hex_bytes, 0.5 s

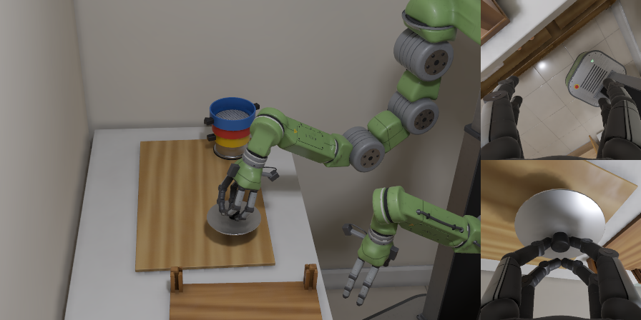R -5 1156 1435, -37 91 -17, 41 0 -91, 23, tips 18 -20 146, 18 19 146, -18 7 142, -18 -7 142. L 334 1235 1283, -7 99 12, 54 -6 84, 126, tips 18 74 147, 18 -74 147, -18 -74 147, -18 74 147. Base. Camera 1256, 1 57 82, 100 -2 0

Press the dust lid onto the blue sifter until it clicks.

8E23344EF906807A69F1880086D7CB8007647A580076F7B38008937B2800800800800800800000800800800800800800800800800800800800800800800
